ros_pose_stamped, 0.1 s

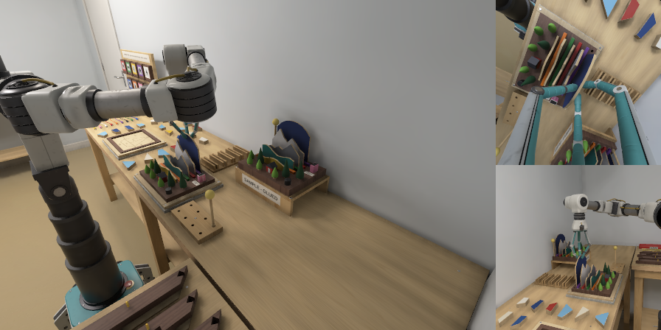R 455 -125 177, 3 3 -100, 100 -2 3, 12, tips 0 -8 199, 14 6 200, -13 7 199. Base. Camera 31 -996 554, 56 67 -48, 76 -65 -2
pose: {position: {x: 0.4550, y: -0.1246, z: 0.1766}, orientation: {x: -0.714, y: -0.700, z: -0.020, w: 0.001}}
gripper: {position: 0.0124}
thumb: {thumb_x: 0.0000, thumb_y: -0.0077, thumb_z: 0.1991}
index: {index_x: 0.0139, index_y: 0.0061, index_z: 0.1999}
middle: {middle_x: -0.0135, middle_y: 0.0066, middle_z: 0.1995}
base: {forward: 0.0000, left: 0.0000, turn_left: 0.000}

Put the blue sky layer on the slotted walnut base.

pose: {position: {x: 0.4551, y: -0.1243, z: 0.1766}, orientation: {x: -0.714, y: -0.700, z: -0.020, w: 0.001}}
gripper: {position: 0.0119}
thumb: {thumb_x: 0.0000, thumb_y: -0.0117, thumb_z: 0.1981}
index: {index_x: 0.0189, index_y: 0.0091, index_z: 0.1999}
middle: {middle_x: -0.0185, middle_y: 0.0096, middle_z: 0.1995}
base: {forward: 0.0000, left: -0.0001, turn_left: 0.000}
